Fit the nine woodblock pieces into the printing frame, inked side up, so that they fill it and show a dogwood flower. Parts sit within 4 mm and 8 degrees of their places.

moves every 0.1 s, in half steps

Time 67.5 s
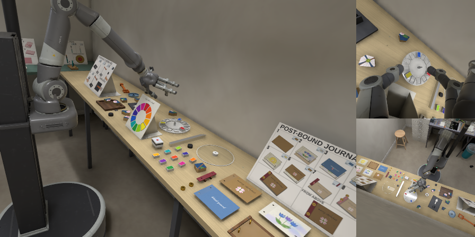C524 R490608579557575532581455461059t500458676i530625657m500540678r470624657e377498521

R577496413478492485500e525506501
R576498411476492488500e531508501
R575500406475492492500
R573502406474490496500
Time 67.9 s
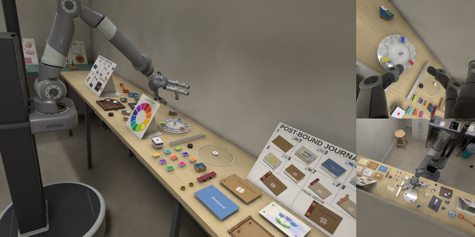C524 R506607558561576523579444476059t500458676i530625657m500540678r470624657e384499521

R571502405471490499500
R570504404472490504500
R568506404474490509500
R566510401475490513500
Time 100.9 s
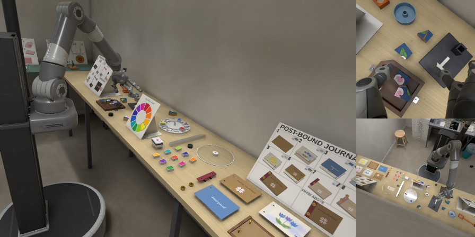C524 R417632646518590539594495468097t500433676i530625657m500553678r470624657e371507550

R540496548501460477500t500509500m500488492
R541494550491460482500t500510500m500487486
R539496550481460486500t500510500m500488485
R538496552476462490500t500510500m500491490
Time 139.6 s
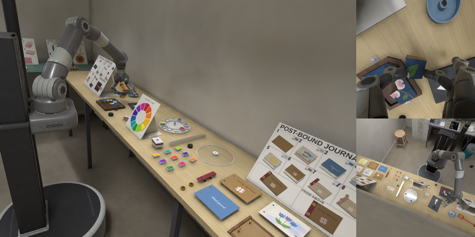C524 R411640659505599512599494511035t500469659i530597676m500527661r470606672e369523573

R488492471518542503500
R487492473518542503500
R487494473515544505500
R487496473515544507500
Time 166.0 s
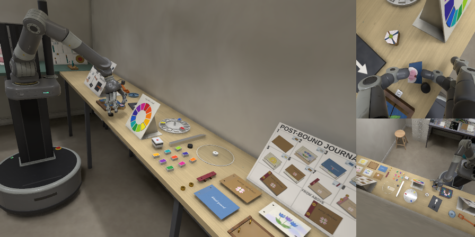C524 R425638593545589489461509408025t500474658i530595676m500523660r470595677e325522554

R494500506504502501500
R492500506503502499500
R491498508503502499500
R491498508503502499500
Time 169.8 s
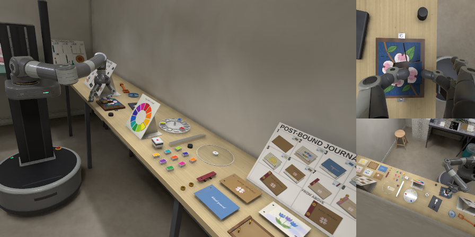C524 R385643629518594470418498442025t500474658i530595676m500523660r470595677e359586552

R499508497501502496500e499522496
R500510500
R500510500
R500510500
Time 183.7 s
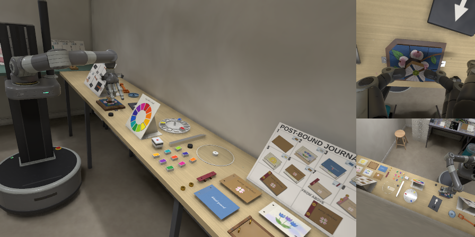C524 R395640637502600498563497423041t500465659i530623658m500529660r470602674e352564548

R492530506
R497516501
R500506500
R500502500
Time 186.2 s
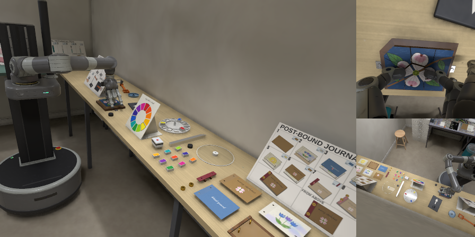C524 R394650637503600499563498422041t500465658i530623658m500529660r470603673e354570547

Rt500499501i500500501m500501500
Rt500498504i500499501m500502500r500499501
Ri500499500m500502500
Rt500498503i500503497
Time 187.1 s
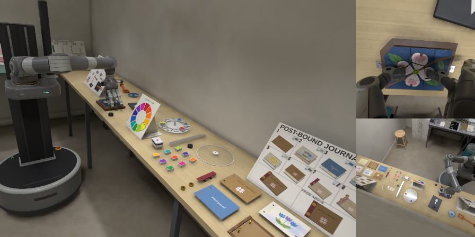C524 R394649637502600500563498422045t500465660i530620662m500533661r470605672e353570547

Rt500497500
Rt500498499
Rt500499498
R500500500t500497499i500505496
R500490500e499502497
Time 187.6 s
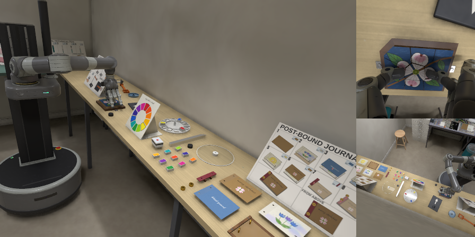C524 R394650637502600499563498422047t500463659i530620661m500534661r470605672e354570547

R496474501501500498500t500499501i500506495m500502500r500505497
R485456502504504495500t500501500r500512492
R469440505505508491500i500502498m500501500r500515489
R448432507507512490500e475476471
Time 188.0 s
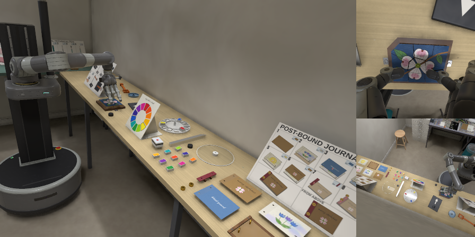C524 R392642638505600501561498421050t500462659i530625657m500535661r470612668e351566545

R430432510509516490500r500509492e475484471
R421434513509518492500e476480476
R414436515508520496500r500505496e481480486
R409438516506520500500r500503497e489484495
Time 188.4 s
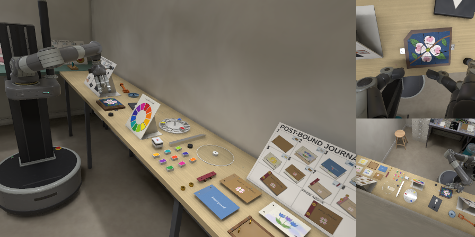C524 R374626641514599507549499413049t500463659i530625657m500535661r470619662e346562539

R407446515506518502500
R409456516505516504500r500505496
R420472515505514504500r500503497
R433492513503510503500r500503497
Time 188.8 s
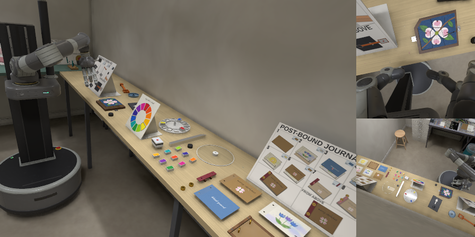C524 R355616644515598509537503407049t500463659i530625657m500535661r470620662e345559540

R453508509501506503500r500505496e513512510
R475516505501504503500r500505496
R491518503r500505496
R497512501r500505496
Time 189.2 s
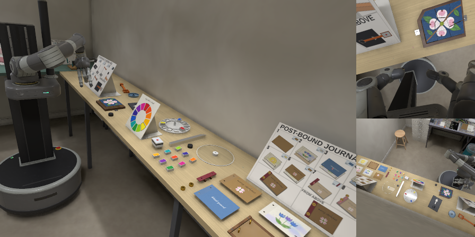C524 R349619645515598509533504406049t500463659i530625657m500535661r470622660e347561541

R500504500500500500500
hold
Rr500502498
hold
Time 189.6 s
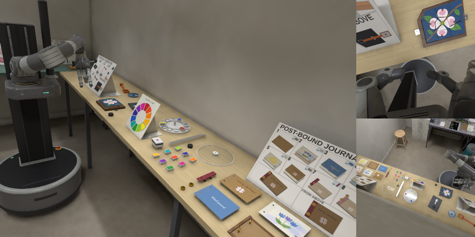C524 R349619645515598509533504406049t500463659i530625657m500535661r470623659e347562541

Rr500503497
hold
hold
hold
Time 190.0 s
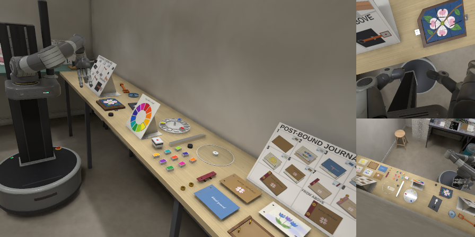C524 R349619645515598509533504406049t500463659i530625657m500535661r470622659e347562541

hold
hold
hold
hold
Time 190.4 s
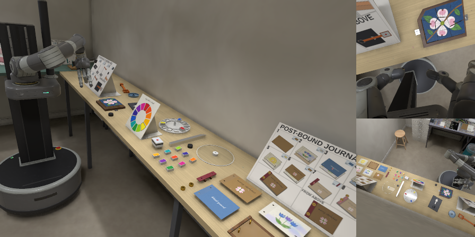C524 R349619645515598509533504406049t500463659i530625657m500535661r470622659e347562541

done
